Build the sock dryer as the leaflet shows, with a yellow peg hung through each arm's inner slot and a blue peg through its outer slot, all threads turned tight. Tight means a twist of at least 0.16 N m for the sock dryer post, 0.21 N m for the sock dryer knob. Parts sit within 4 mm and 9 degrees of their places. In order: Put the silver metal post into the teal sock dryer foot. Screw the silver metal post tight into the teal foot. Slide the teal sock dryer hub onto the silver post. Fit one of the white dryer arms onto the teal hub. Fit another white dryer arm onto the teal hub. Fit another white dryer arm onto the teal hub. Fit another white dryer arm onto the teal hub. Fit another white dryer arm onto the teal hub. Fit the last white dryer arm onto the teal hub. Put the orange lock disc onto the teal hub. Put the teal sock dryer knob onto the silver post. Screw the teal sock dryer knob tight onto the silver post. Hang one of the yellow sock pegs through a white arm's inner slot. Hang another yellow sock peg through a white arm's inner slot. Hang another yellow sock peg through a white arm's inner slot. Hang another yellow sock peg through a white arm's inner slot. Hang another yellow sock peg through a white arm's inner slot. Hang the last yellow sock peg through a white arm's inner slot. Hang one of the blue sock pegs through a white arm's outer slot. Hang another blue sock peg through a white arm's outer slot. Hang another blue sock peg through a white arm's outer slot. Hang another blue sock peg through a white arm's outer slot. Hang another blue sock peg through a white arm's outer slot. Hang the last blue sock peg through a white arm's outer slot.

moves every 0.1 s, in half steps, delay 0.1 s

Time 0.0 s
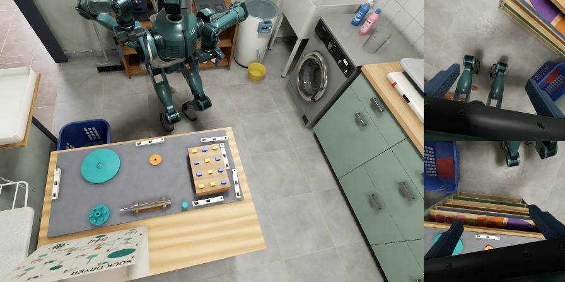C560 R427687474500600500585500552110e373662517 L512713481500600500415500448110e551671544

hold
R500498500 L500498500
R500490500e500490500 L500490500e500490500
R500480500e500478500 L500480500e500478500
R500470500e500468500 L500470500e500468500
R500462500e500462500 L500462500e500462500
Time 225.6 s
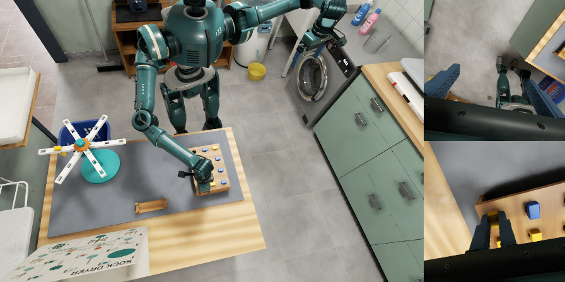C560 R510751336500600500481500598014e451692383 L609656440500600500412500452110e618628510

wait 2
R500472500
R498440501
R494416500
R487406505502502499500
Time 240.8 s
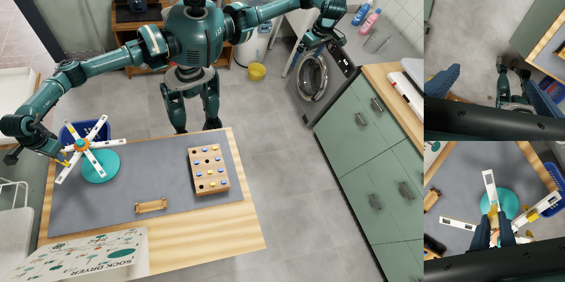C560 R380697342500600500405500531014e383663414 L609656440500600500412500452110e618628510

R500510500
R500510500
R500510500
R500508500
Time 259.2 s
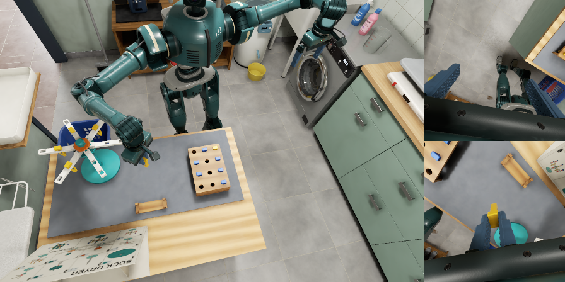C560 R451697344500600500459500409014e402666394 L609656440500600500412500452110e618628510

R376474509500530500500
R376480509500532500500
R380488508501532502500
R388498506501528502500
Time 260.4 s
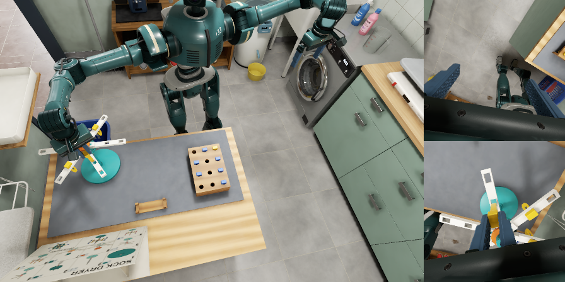C560 R402696347500600500425500434014e382663416 L609656440500600500412500452110e618628510

R502504499
R503510501
R501512502
R500510500
R500510500
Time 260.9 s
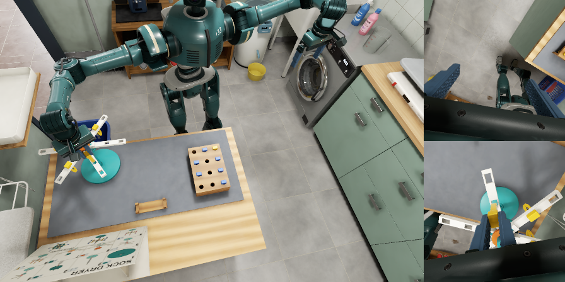C560 R402698347500600500425500434014e382663417 L609656440500600500412500452110e618628510

R500510500
R500510500
hold
hold
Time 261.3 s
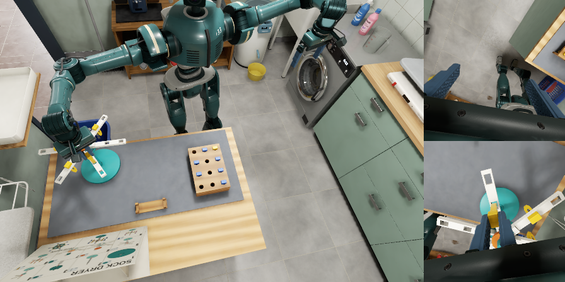C560 R403700347500600500425500434014e382663417 L609656440500600500412500452110e618628510

R500512500
R499528498
R499540498
R500544500
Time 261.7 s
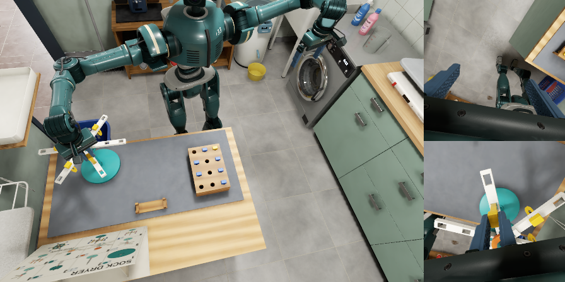C560 R402703347500600500425500434014e382663418 L609656440500600500412500452110e618628510

R502540499
R502530499498500501510
R500516500
R500506500
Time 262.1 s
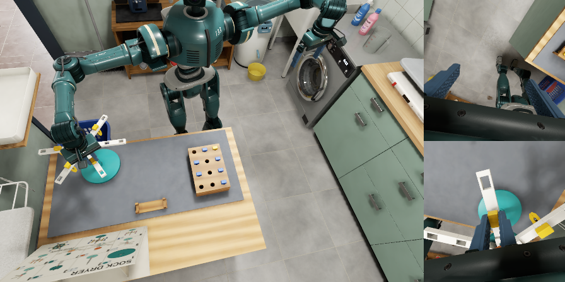C560 R403712347500600500425500434019e381662419 L609656440500600500412500452110e618628510

hold
R500500500
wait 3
R503480501500498500500
R512462504500496500509
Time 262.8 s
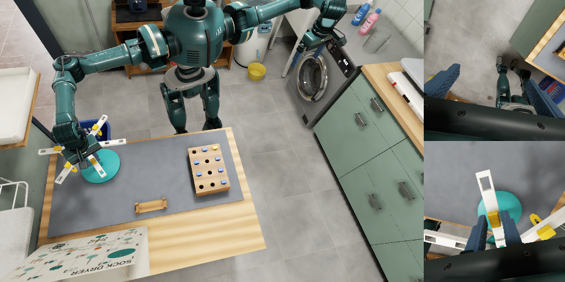C560 R403712347500600500425500434024e381662419 L609656440500600500412500452110e618628510

R538468513500490500500
R565482521500484500500
R592496530502478499500
R613510534502472499500
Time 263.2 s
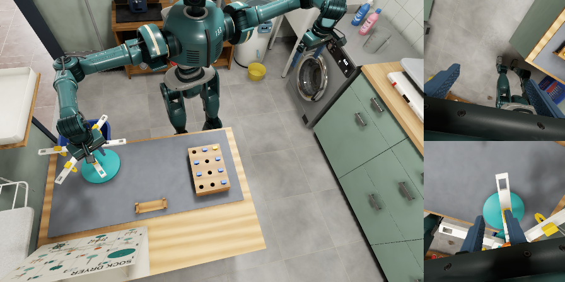C560 R411706350500600499430499429033e381662418 L609656440500600500412500452110e618628510

R623522537500468500500
R625530538500468500500
R626536540500470500500
R626540540500470500500e540516445
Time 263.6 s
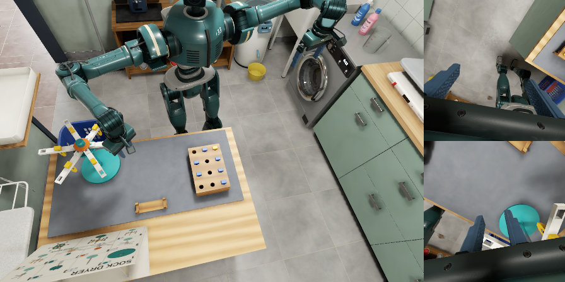C560 R437710358500600500448499414033e385665412 L609656440500600500412500452110e618628510

R626544540502468499500e551514439
R627544537501468497500e564520435
R625546538500468500500
R626548540500468500500
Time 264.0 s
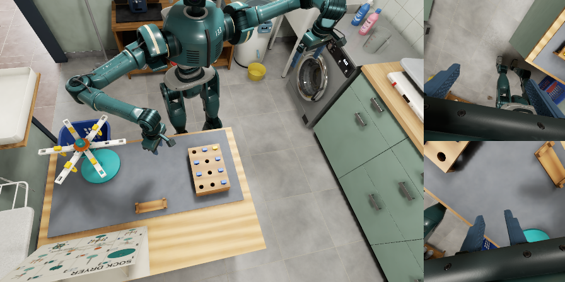C560 R465720367500600500471500404033e397669398 L609656440500600500412500452110e618628510

R626548540499468498500
R626548540499468498500
R625546538500470500500
R625542538500470500500
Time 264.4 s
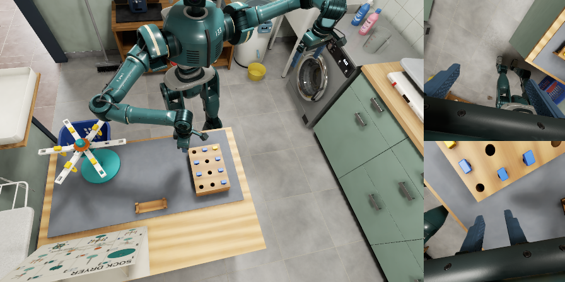C560 R493730376500600500495500400033e419677385 L609656440500600500412500452110e618628510

R616538535499472498500
R601534530499474498500
R574526522499480498500
R546518514500488500500
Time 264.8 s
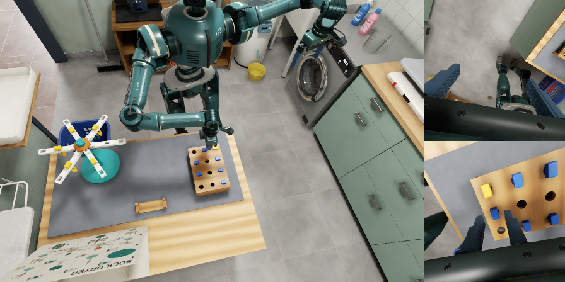C560 R519739384500600500517500401033e444684381 L609656440500600500412500452110e618628510

R520510507
R504504500
hold
hold
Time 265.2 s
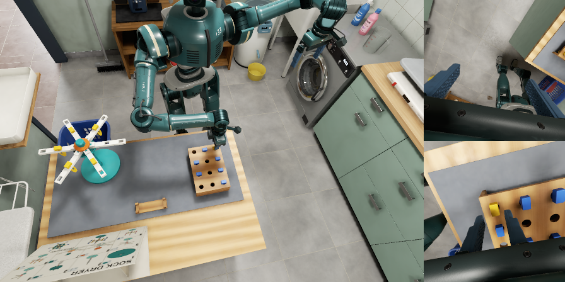C560 R525742386499600499522500403033e450685381 L609656440500600500412500452110e618628510

hold
hold
R500510500
R501522502501502497500
R501532502501504497500
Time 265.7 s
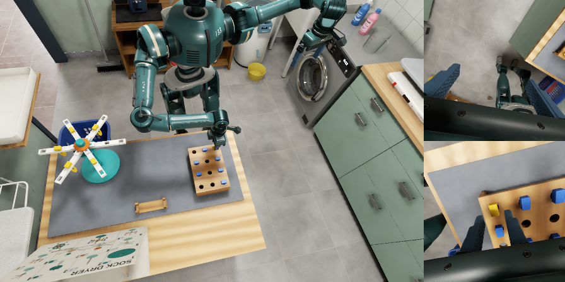C560 R525743386500600499522500402033e450686381 L609656440500600500412500452110e618628510

R500534500
R502528499500502500500
R500520500
R500512500
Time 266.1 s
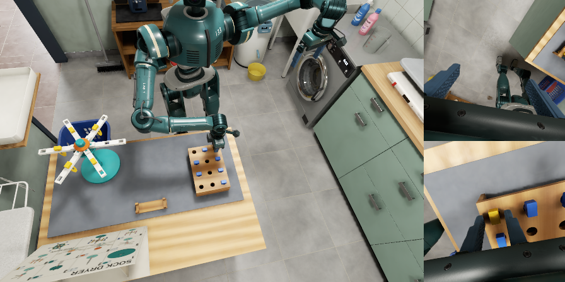C560 R525749387501600500520500402033e450689382 L609656440500600500412500452110e618628510

R500506500
hold
hold
R500500500500500500466
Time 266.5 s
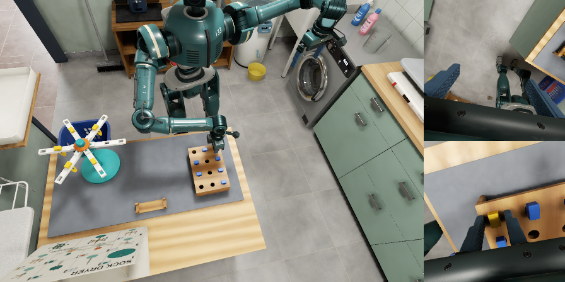C560 R525751387501600500520500402033e450690382 L609656440500600500412500452110e618628510

hold
hold
hold
hold
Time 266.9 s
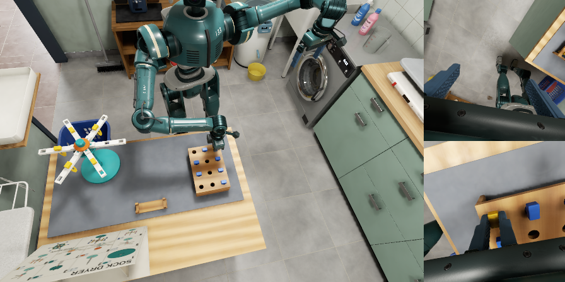C560 R525751387501600500520500402015e450690382 L609656440500600500412500452110e618628510

hold
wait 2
R500472500
R500440500
R496416500
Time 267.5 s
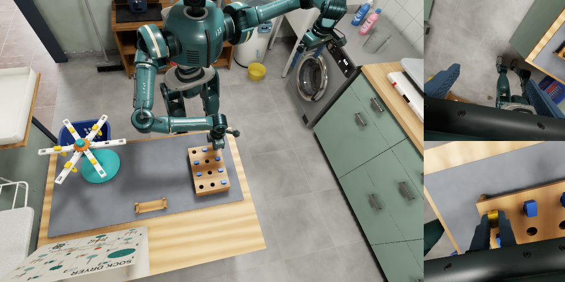C560 R525747386501600500520500402014e450689382 L609656440500600500412500452110e618628510

R488406496
R465408488
R439416482
R412424475e419456503
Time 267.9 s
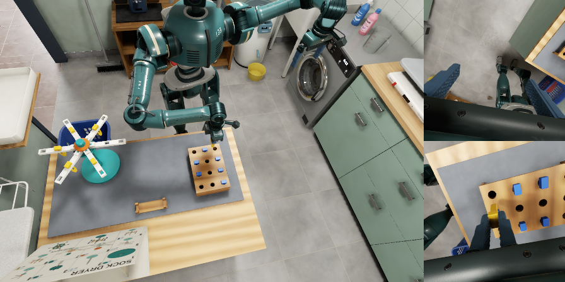C560 R520727385501600500520500402014e446680380 L609656440500600500412500452110e618628510

R396430471e401458512
R387438470e393468524
R381444473e395470534
R380448475
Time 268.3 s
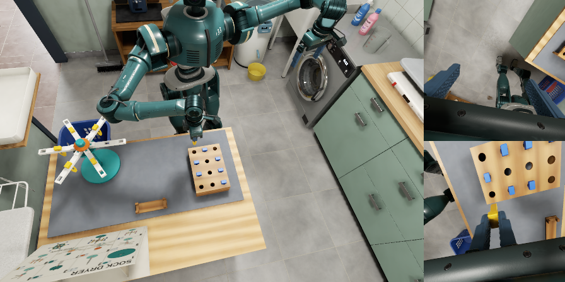C560 R497712378501600500520500402014e425671382 L609656440500600500412500452110e618628510

R381450477
R381454479
R380458482
R378462482
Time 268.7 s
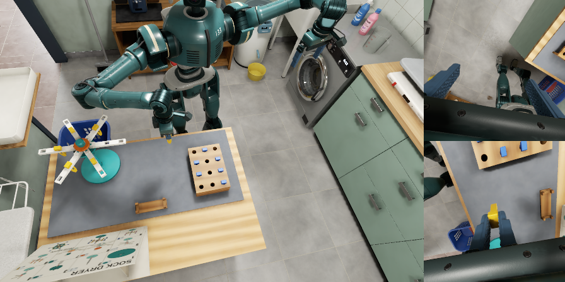C560 R470701373501600500520500402014e403666393 L609656440500600500412500452110e618628510

R379466484
R379472489
R380478490
R380486492
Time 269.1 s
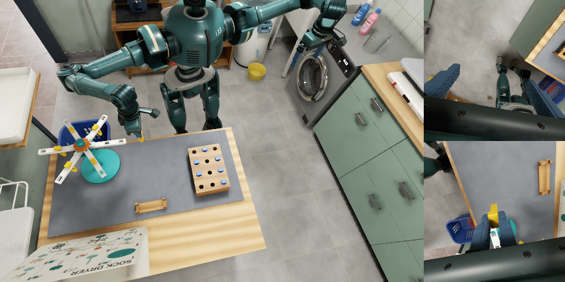C560 R443694370501600500520500402014e387663410 L609656440500600500412500452110e618628510

R382492496
R392502499500500500500
R405510500
R428518499e484500541
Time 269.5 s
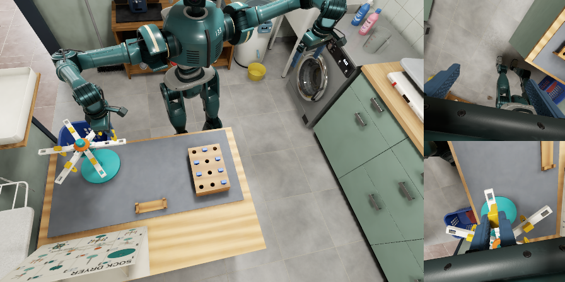C560 R418693369501600500520500402014e377662426 L609656440500600500412500452110e618628510

R454522499e491504525
R478516500
hold
hold
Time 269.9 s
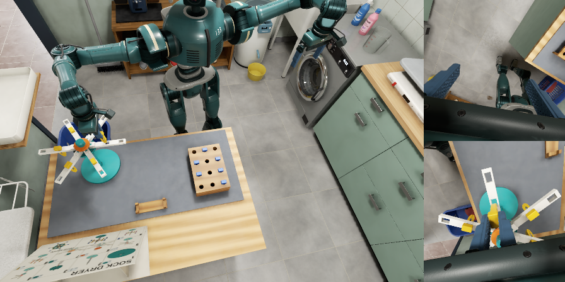C560 R409697369501600500520500402014e375662433 L609656440500600500412500452110e618627510

hold
hold
R504504498
R505508496
R503510497
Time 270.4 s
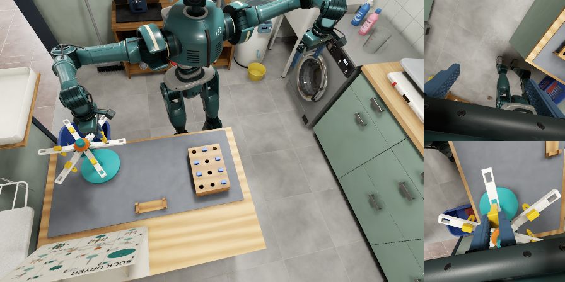C560 R410697369501600500520500402014e375662433 L609656440500600500412500452110e618628510

R502510499
R501510502
R498510501
hold
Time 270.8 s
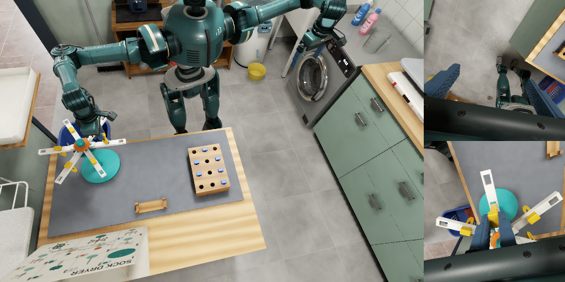C560 R410699368501600500520500402014e375661433 L609656440500600500412500452110e618628510

hold
R502502499
R502512499
R500526500
